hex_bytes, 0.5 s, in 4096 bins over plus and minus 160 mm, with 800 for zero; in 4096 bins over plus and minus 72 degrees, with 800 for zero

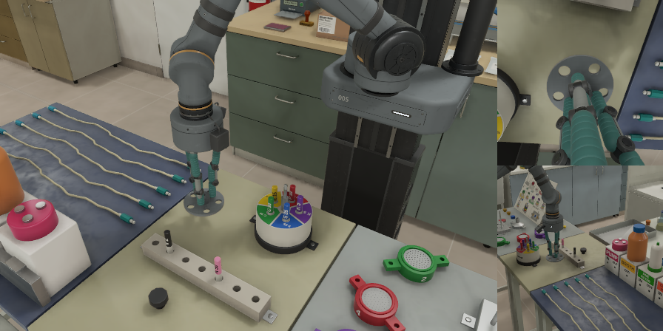R -103 563 673, -1 100 -1, -95 -1 -32, 24. Camera 657, 0 59 81, 100 1 0

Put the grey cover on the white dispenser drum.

A393C44D88088098C6E26
